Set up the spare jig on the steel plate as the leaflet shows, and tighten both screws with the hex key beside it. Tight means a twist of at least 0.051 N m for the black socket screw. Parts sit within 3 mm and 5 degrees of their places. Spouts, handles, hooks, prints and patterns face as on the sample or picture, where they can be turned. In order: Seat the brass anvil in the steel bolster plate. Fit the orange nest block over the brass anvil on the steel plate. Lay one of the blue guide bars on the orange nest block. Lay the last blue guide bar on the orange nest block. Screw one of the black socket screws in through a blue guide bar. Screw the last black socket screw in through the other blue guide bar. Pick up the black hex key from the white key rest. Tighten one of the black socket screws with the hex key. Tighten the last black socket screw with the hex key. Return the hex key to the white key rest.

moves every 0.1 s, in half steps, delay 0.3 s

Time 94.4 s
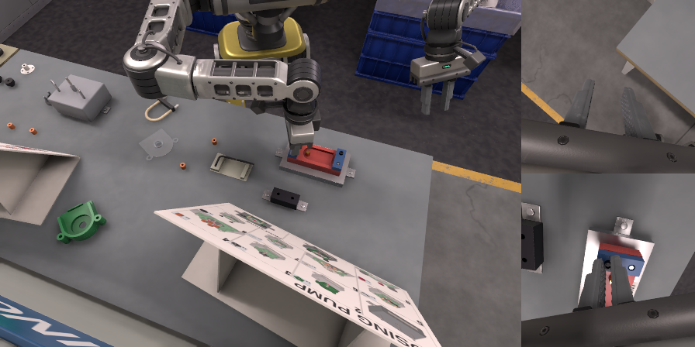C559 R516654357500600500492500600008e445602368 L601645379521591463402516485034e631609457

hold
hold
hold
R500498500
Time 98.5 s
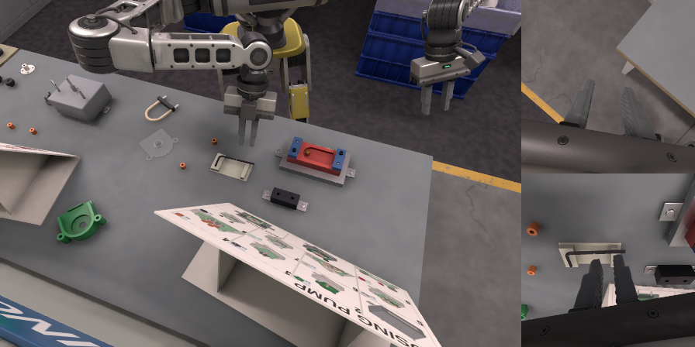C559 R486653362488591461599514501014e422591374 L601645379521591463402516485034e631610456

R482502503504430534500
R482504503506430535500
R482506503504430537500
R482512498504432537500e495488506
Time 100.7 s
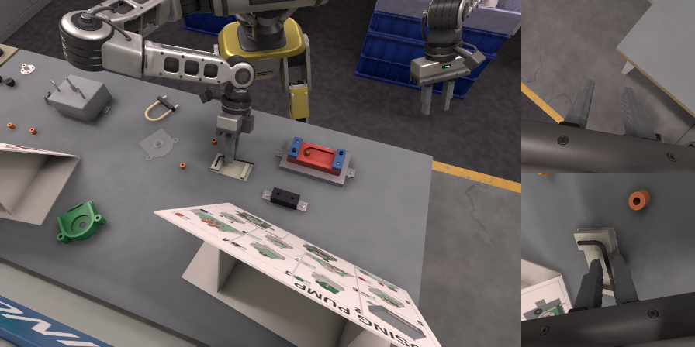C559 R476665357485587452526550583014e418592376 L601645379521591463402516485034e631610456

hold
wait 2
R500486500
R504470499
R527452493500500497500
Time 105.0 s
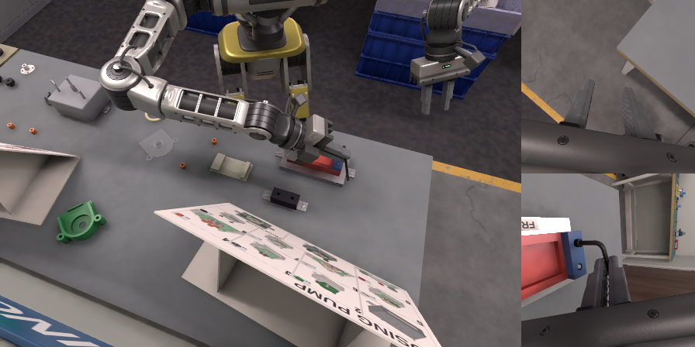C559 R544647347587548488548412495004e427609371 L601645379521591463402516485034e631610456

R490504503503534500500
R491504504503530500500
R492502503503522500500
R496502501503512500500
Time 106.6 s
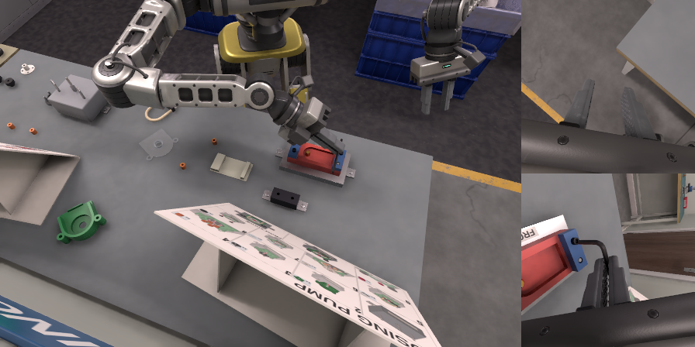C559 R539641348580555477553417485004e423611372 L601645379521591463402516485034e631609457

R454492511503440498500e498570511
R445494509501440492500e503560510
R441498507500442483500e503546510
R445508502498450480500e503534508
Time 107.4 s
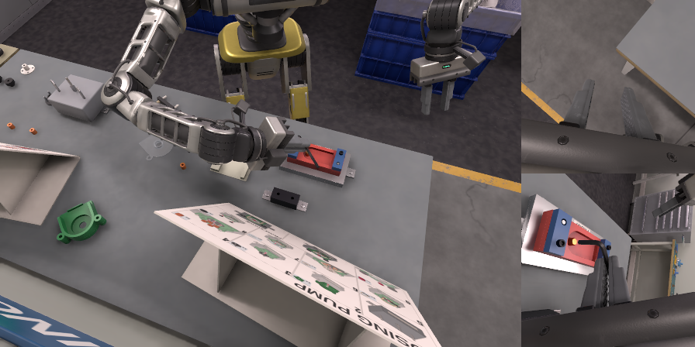C559 R520641351579549536544413521004e421628376 L601645379521591463402516485034e631611456

hold
hold
hold
R500508500500504503500
R499516498496508505500
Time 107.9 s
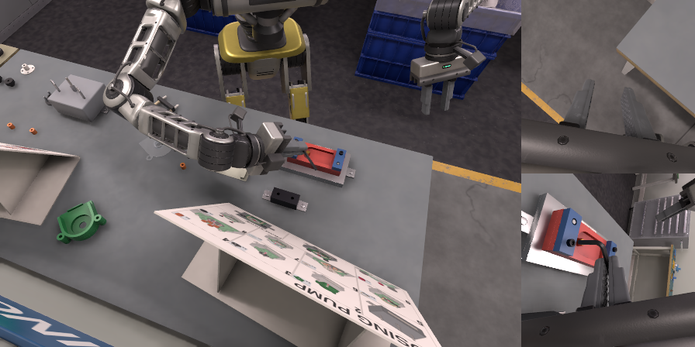C559 R520643351579549536544413522004e421629376 L601645379521591463402516485034e631611456

R499518498
R499514498498504501500
R499508498500512500500
R495502496500522500500
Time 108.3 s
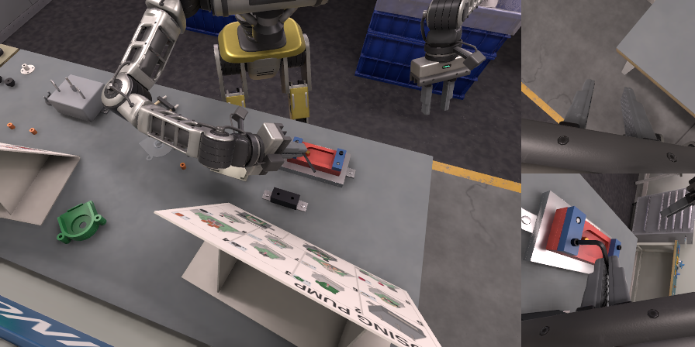C559 R520646351579552533547414521004e420629377 L601645379521591463402516485034e631611456

R492502496500530500500
R490502497500534500500
R490502497498538501500
R488504496500538503500
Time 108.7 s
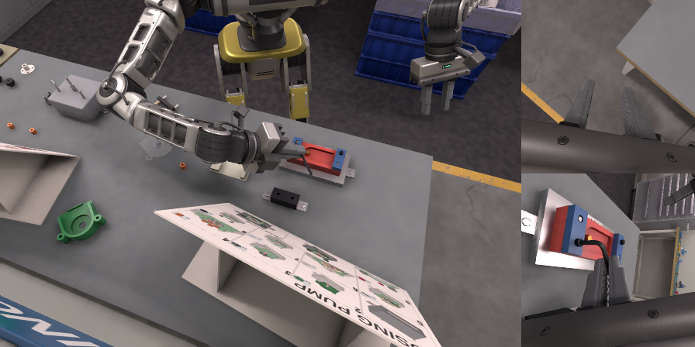C559 R519647350583551521549414514004e414630379 L601645379520591463402516485034e631611456

R489504498501536502500
R489504498501536502500
R487504499501538502500
R488504501500538503500
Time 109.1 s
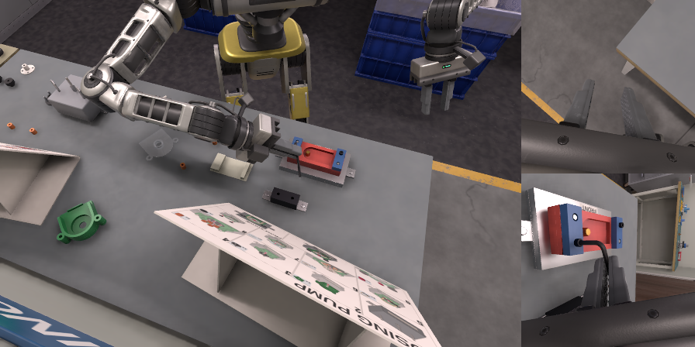C559 R517647350586551496551414500004e406628384 L601645379520591463402516485034e631611456

R490504503500536503500
R490504503501536502500
R490504503501538502500
R491504504501538502500
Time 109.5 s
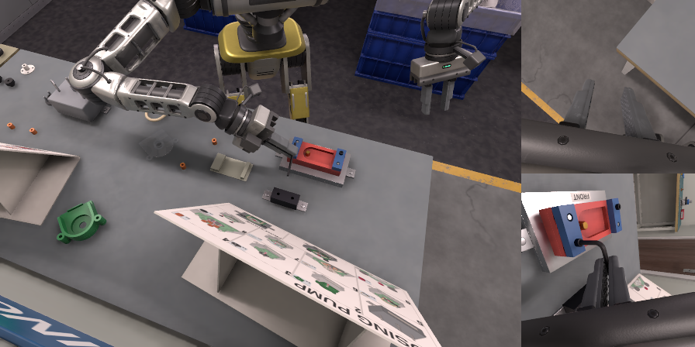C559 R514646350580551469548414484004e401625386 L601645379521591463402516485034e631611456

R491504504501538502500
R492504506503538500500
R492504506503538500500
R492504506503536500500
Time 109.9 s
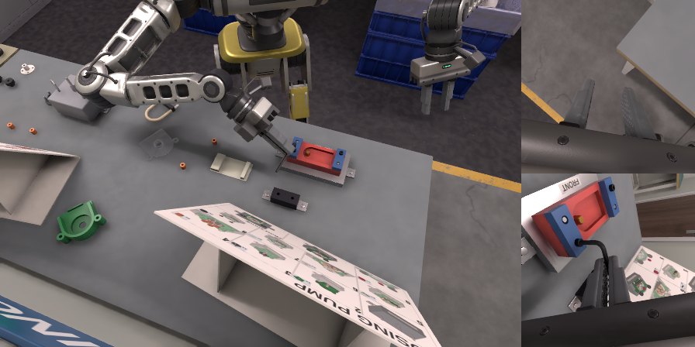C559 R512646350568551447542414471004e403631387 L601645379521591463402516485034e631611456

R493504507503538500500
R493504507501538502500e555518478
R494504509502538503500e554480462
R494504509504538502500e554438449
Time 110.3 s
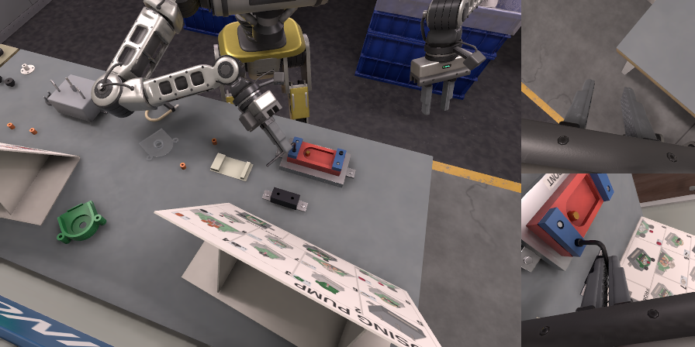C559 R511647351554551432533414461004e412638384 L601645379521591463402516485034e631611456

R494504509503538500500e562438453
R495504511501538502500e569462463
R495504511501538502500e576486475
R497504510503538500500e574500484
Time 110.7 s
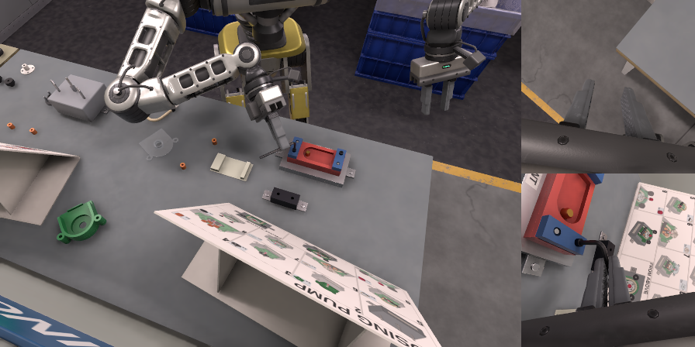C559 R509647353532551420521414454004e423629375 L601645379521591463402516485034e631610456

R500504510503532500500e566498490
R501504509503526500500e557436479
R499504506503518500500e538422481
hold
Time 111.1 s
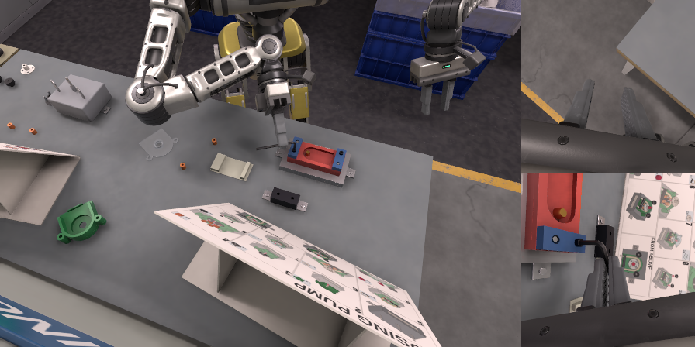C559 R509647355511551414508414450004e438627371 L601645379521591463402516485034e631611456

hold
R502502499501494502500e494486499
R502498499502488503500e484476499
R497482500503488508500e483458497
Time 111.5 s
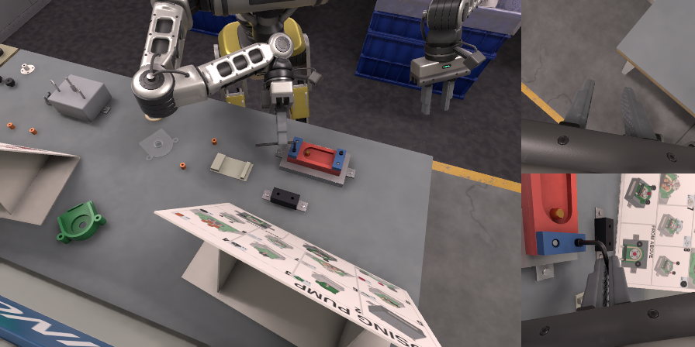C559 R508647355505551414504414449004e442617369 L601645379521591463402516485034e631611456

R491466501503486518500e490436497
R480472502504476544500e480428500
R467490502508462566500
R461506501510454576500
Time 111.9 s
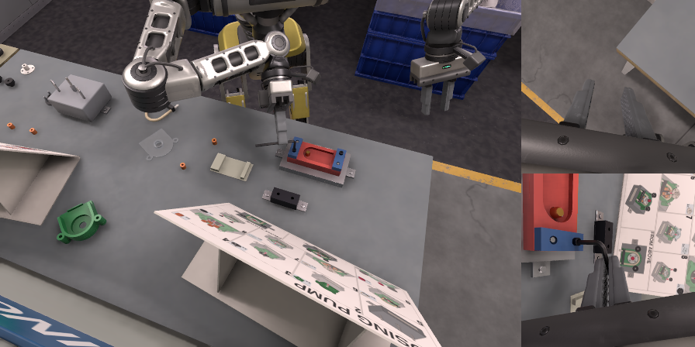C559 R508643355509553415514415449004e439608368 L601645379521591463402516485034e631610456

R460514502511452578500
R461520503513448577500
R461520503515446576500
R461522501515444573500
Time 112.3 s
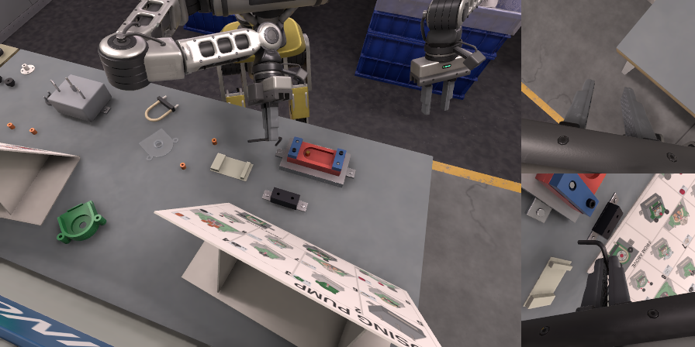C559 R500643356505562421569441458004e433596370 L601645379521591463402516485034e631611456

R464522501517442572500
R462522502518440570500
R462522502519438568500
R464522501522436565500
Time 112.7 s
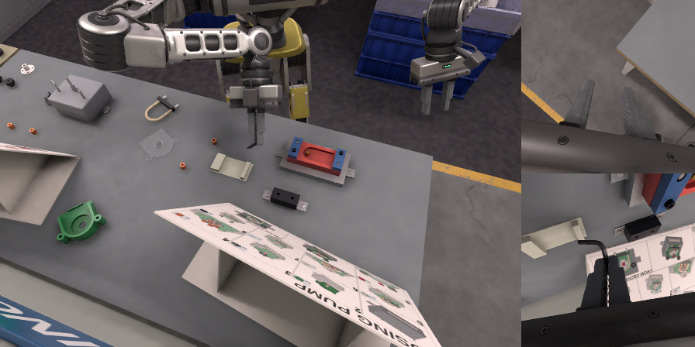C559 R491649356498572431600500497004e427588373 L601645379521591463402516485034e631611456

R462522502524436564500
R462520502524434561500
R464520501525432559500
R467526502524434554500
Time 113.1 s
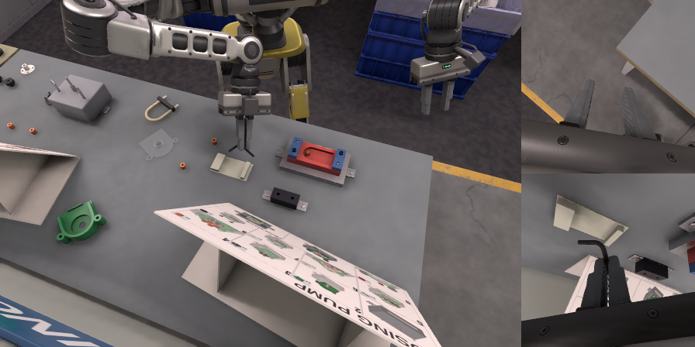C559 R484653356493579440584538540004e422582377 L601645379521591463402516485034e631611456

R472532503521442547500
R481536501514462530500
R491538501506482513500
R498530501
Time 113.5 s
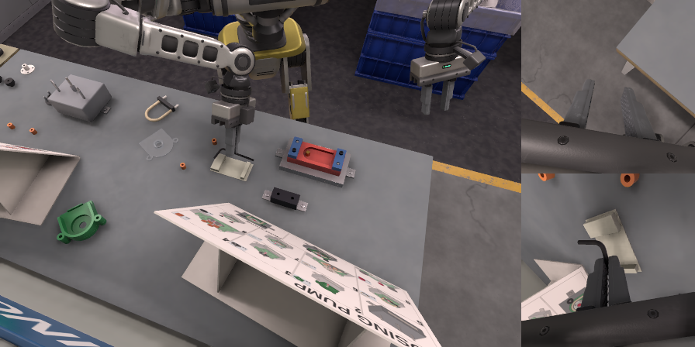C559 R476660357486585449532552579004e419580379 L601645379521591463402516485034e631611456

R500516500
R500506500
hold
hold
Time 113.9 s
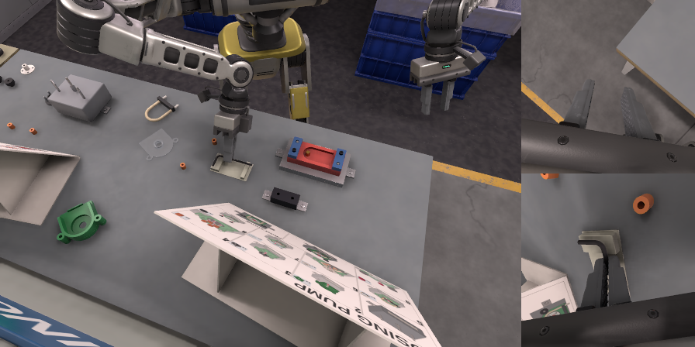C559 R475665357485585450527552581004e420583377 L601645379521591463402516485034e631611456

R500502500501500502510
hold
hold
hold
R501498504
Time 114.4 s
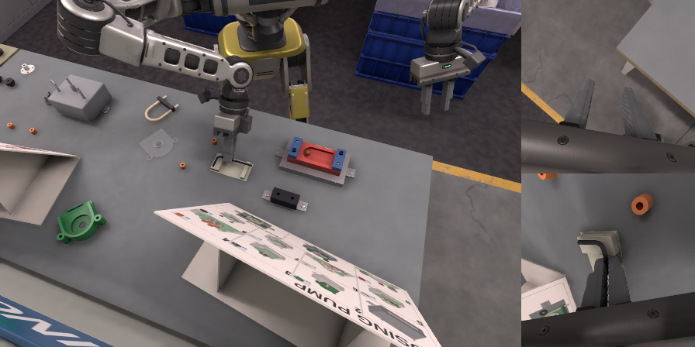C559 R475665357485585450527552581014e420583377 L601645379521591463402516485034e631611456

R503490508
R506472515e500476507
R507452524e500464514
R509432530500500500540e498456521
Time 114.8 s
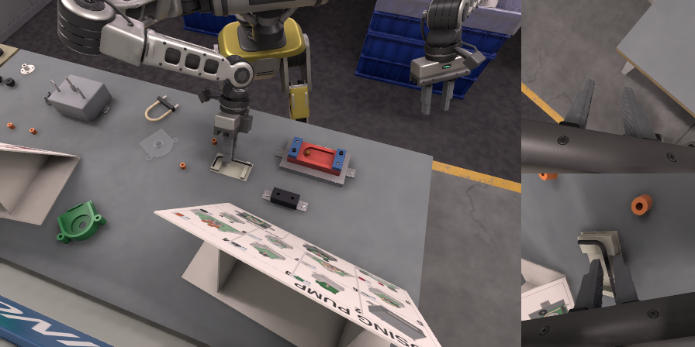C559 R475664358485586451527552581014e421583377 L601645379521591463402516485034e631611456

R512416533500500500540
R510414532500500500540
R509424530500500500522
R506444523
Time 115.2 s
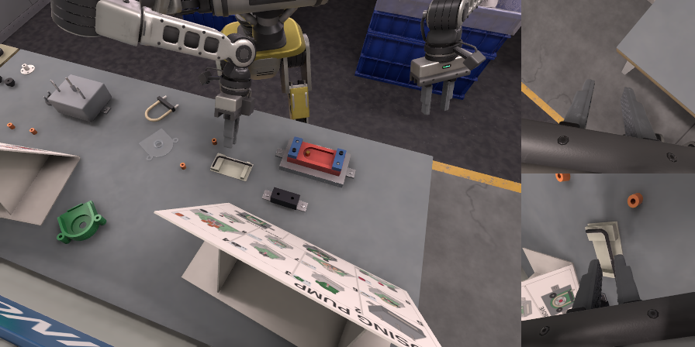C559 R478648365485585450527552581056e420573382 L601645379521591463402516485034e631611456

R503464515
R503482508
hold
R500500500
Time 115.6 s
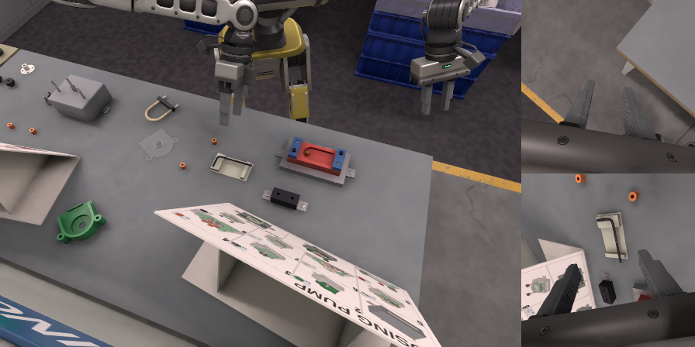C559 R479637369485585450527552581069e419567386 L601645379521591463402516485034e631611456

hold
hold
R500500500
hold
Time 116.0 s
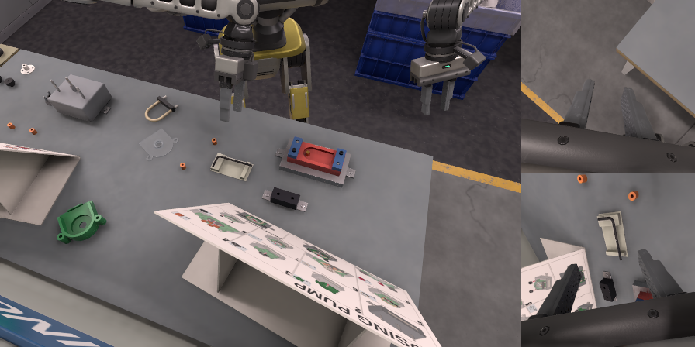C559 R479636369485585450527552581069e419567386 L601645379521591463402516485034e631611456

hold
hold
hold
hold
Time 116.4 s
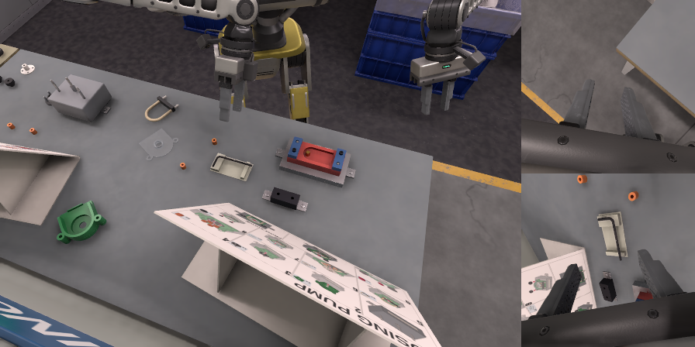C559 R479636369485585450527552581069e419567386 L601645379521591463402516485034e631611456

hold
hold
hold
hold
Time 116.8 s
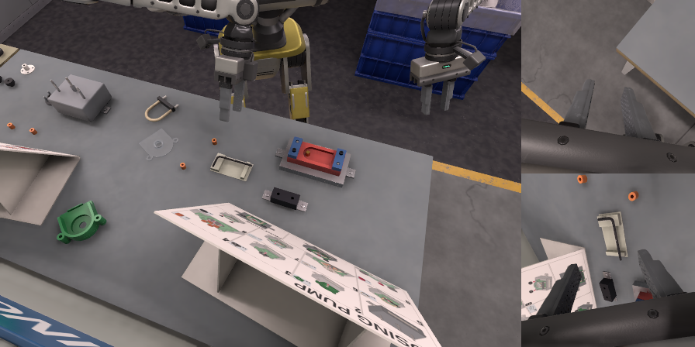C559 R479636369485585450527552581069e419567386 L601645379521591463402516485034e631611456

done
